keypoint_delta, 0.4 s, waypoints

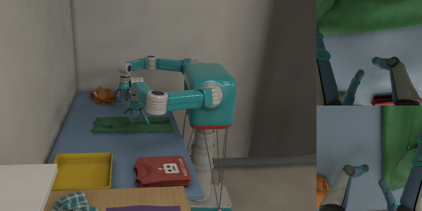R -189 670 1692, 0 100 0, -70 0 -71, 33, tips 0 -10 123, 97 0 107, 0 37 123, -98 0 106. L -95 678 1410, 0 100 0, 70 0 71, 26, tips 0 16 123, 99 0 106, 0 -23 124, -98 0 106. Base. Camera 786, 2 38 92, 100 -4 0

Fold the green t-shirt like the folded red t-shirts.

R499500500504501503498501496i501500499m500500501r500500500 L500500500498500496503501503t500500500i501500498m500500500r501500500 B538498544
